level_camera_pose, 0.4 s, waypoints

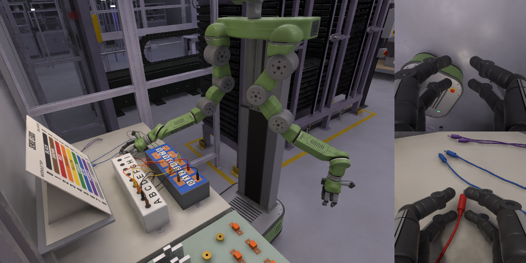R -468 740 1107, -89 42 -18, -19 0 98, 11, tips 18 -14 146, 18 14 146, -18 13 146, -18 -13 146. L 606 917 853, 1 100 0, -35 0 -94, 24, tips 18 20 146, 18 -20 147, -18 -20 147, -18 20 147. Base. Camera 1586, -3 49 87, 100 6 0
R383685527411542482481500598011t500500500i500500500m500500500r500500500 L652729463501600500465500406024t500500500i500500500m500500500r500500500 B500500500

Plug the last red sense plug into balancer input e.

R384685527411542482481500598006t500505500i500496500m500498500r500503500 L651729463501600500465500406023 B500501500
